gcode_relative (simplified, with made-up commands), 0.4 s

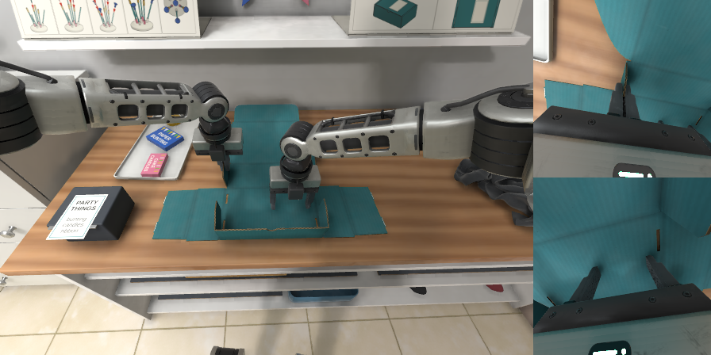R 463 -33 15, 0 0 -100, 10 -99 0, 80. L 540 150 66, 15 2 -99, 10 -100 0, 2. Base. Head 4 48. Camera 116 5 496, 67 5 -74, 7 -100 0

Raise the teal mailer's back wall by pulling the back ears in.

T1 G91 G1 X0.9 Y-0.5 Z21.2 A-0.2 B0.6 C-0.2 S60.8
T2 G91 G1 X-17.3 Y-1.5 Z4.7 A1.1 B-14.9 C-0.2 S0.0
